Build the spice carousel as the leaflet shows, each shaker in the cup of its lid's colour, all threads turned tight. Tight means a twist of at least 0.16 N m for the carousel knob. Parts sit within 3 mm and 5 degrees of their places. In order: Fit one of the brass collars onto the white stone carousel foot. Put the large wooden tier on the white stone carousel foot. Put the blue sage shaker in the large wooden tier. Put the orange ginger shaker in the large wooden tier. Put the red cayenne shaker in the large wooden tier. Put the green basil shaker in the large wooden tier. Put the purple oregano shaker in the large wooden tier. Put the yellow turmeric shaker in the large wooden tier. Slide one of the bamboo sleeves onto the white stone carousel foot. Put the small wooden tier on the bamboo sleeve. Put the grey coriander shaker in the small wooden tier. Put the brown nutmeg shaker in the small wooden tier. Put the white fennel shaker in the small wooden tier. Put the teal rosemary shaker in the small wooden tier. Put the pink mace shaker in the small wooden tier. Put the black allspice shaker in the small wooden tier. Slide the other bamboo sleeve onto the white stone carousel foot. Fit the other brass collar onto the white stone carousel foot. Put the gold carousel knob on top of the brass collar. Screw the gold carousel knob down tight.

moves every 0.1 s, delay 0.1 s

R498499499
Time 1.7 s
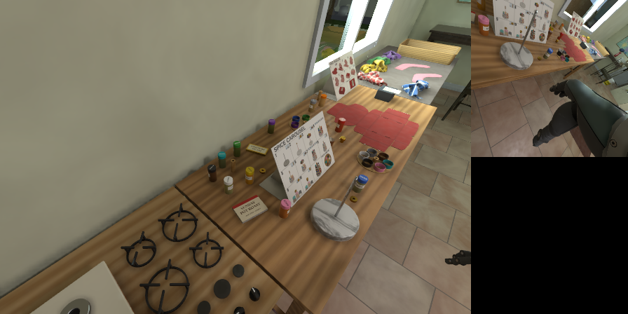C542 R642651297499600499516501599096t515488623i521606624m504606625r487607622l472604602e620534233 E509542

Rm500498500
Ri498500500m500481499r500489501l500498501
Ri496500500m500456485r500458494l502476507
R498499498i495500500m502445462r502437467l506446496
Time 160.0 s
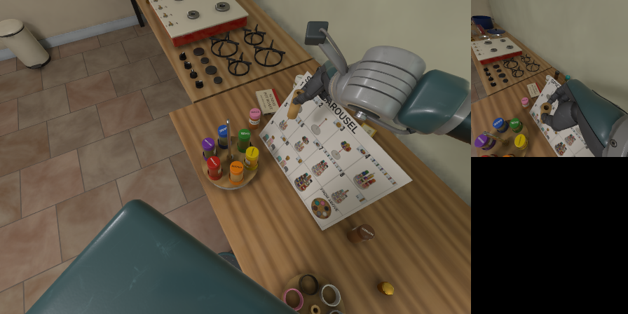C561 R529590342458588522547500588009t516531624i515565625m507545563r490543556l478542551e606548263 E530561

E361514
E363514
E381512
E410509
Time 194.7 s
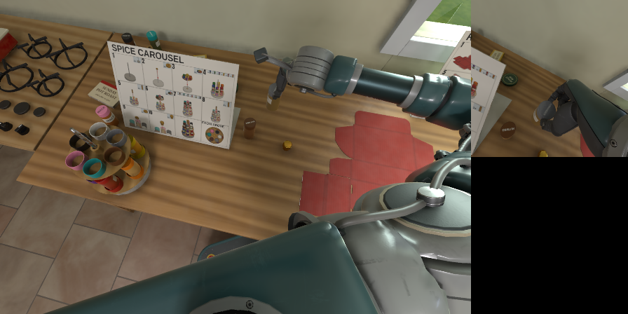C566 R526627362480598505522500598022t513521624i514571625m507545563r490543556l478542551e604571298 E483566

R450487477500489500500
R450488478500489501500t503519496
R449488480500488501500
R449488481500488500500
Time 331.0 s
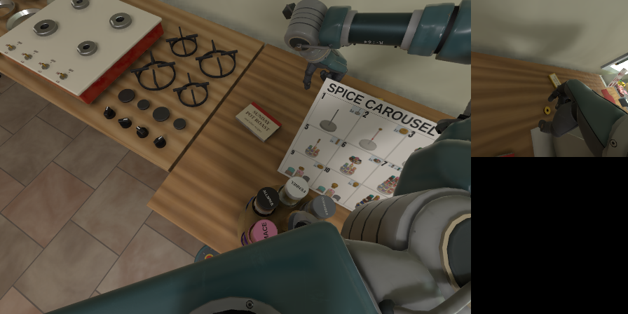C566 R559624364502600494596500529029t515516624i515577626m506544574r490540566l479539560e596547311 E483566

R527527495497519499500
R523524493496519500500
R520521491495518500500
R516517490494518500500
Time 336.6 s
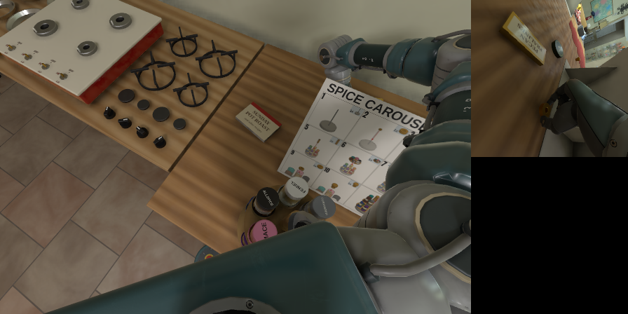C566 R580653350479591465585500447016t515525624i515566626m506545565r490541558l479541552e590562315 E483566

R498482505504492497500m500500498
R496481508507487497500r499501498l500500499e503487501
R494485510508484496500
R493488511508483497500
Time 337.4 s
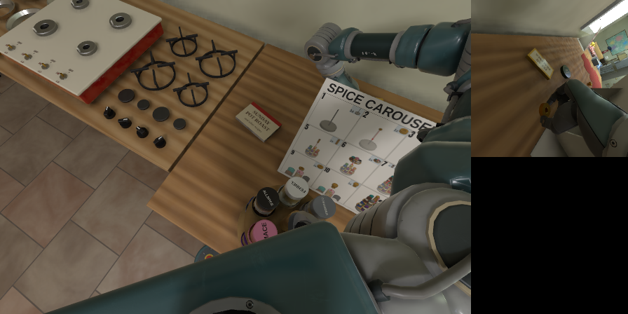C566 R577643359497598478599500485015t515525624i515566626m506545563r490542556l478541551e593555314 E483566

R487485508506481500500
R484482507505481500500
R481480505503481500500
R477478503501481500500
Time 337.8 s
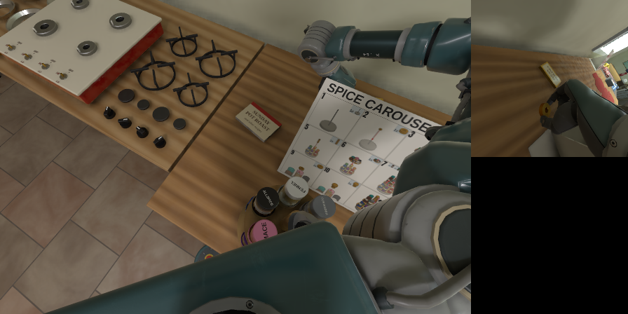C566 R571637363502599486599500513015t515525624i515566626m506545563r490542556l478541551e595552312 E483566

R474475501500481500500
R471474499499480500500
R469474496498480499500
R467476494498481499500e493489506
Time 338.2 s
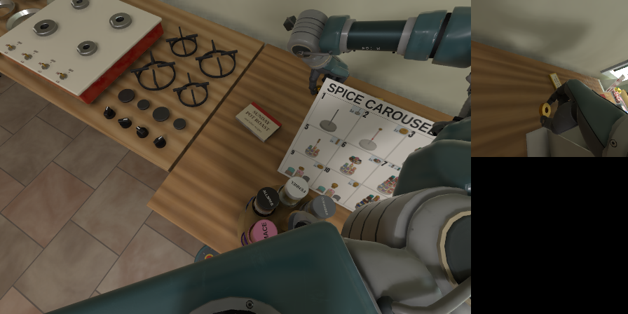C566 R560627364506599487591500541015t515525624i515566626m506545563r490542556l478541551e595548312 E483566

R466477492498481499500
R465481490499481499500
R466484489499481499500
R466485489499480499500
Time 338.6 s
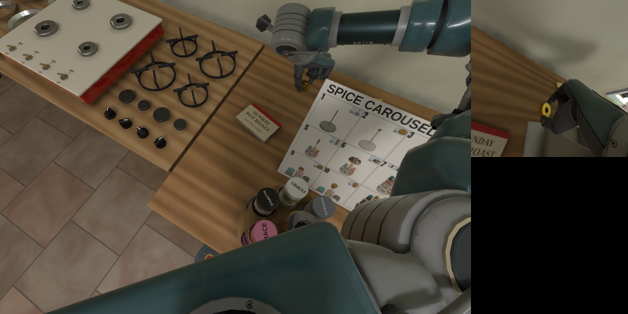C566 R546619360511598487576500564015t515525624i515566626m506545563r490542556l478541551e593545314 E483566

R465486488500480499500
R464487487500481499500
R464488487499481499500
R464488487499481499500e486490509
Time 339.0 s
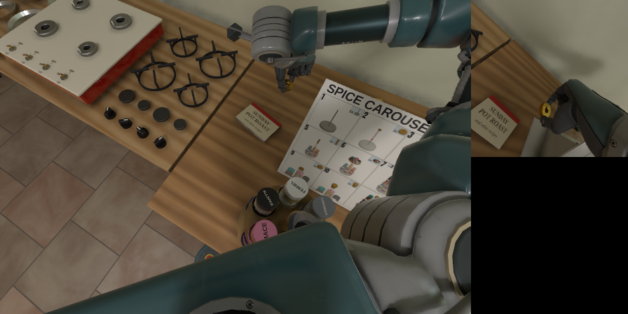C566 R532613356517598490555499584015t515525624i515566626m506545563r490542556l478541551e588542318 E483566

R464487487499480498500
R463486488499480497500
R462486488499481497500
R462486488499481497500
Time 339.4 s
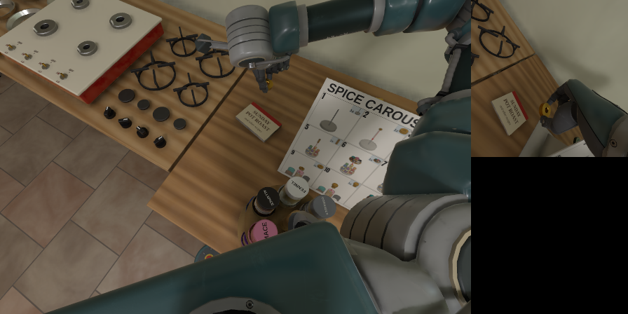C566 R517607351522597494528499596015t515525624i515566626m506545563r490542556l478541551e580538323 E483566

R463485488499481497500
R463485488499481496500
R463485488500481496500
R463485488500481497500
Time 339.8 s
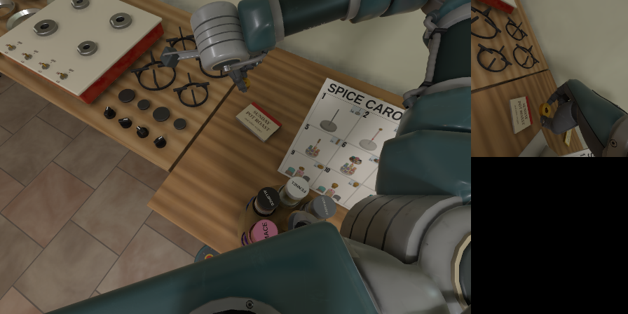C566 R502601347528596500500500600015t515525624i515566626m506545563r490542556l478541551e570533327 E483566

R463486488500481497500
R464486488501481497500e476486504
R464486488501481498500
R464485488501480498500
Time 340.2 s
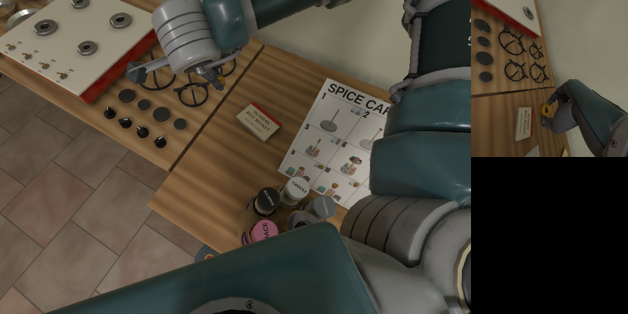C566 R487595343532594509473500596015t515525624i515566626m506545563r490542556l478541551e559528330 E483566

R465485488501480498500
R465484488501481498500
R465484488501481498500
R465484488502481498500
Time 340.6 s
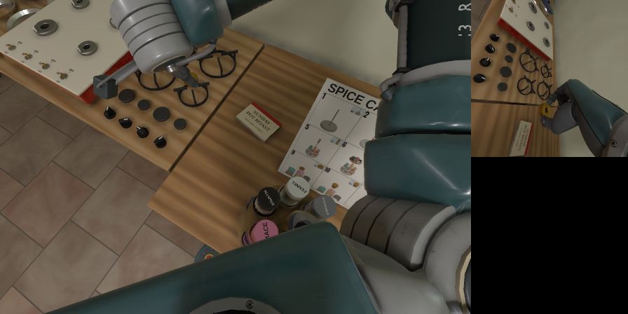C566 R472589338531593519446500584015t515525624i515566626m506545563r490542556l478541551e550524331 E483566

R466484489502481498500
R470485490502483499500
R476488491502486499500
R483491493501491499500
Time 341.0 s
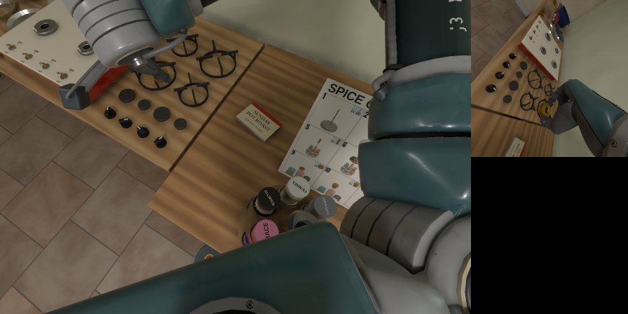C566 R459583335527592529426500567015t515525624i515566626m506545563r490542556l478541551e542520330 E483566

R490494496501495500500
hold
hold
R499500499500500500500
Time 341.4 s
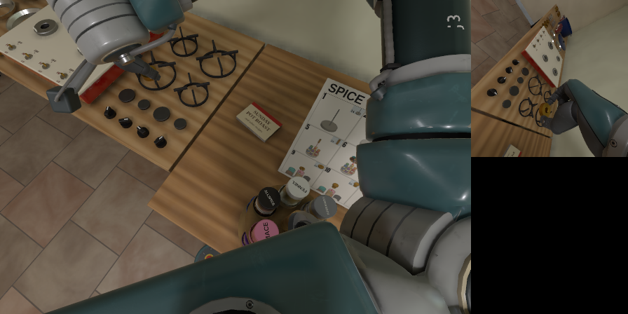C566 R455581334525591532422499562015t515525624i515566626m506545563r490542556l478541551e540519330 E483566

R499500498
hold
hold
B497499499
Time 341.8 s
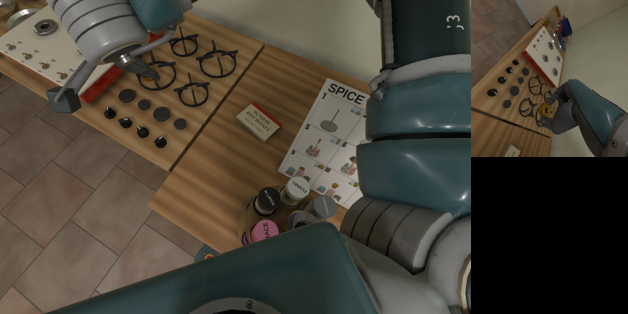C566 R455581334525591532422500562015t515525624i515566626m506545563r490542556l478541551e540519330 E483566

B490496495
B480492489
R501498497500500500500 B469488483
B460484479
